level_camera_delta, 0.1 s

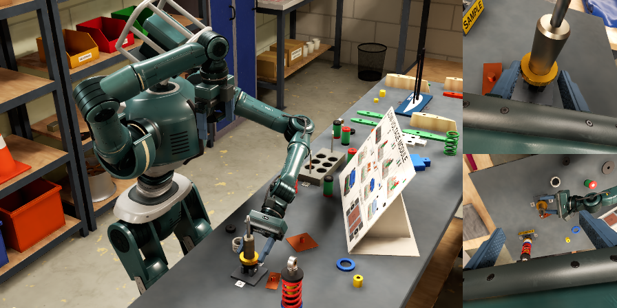R -58 630 1320, 0 100 0, 54 0 84, 110. L 21 1006 1272, -47 49 -73, -84 0 54, 57. Base. Camera 1067, -2 48 88, 100 3 0

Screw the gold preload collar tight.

R500500500 L477500468500501500499 B500500500
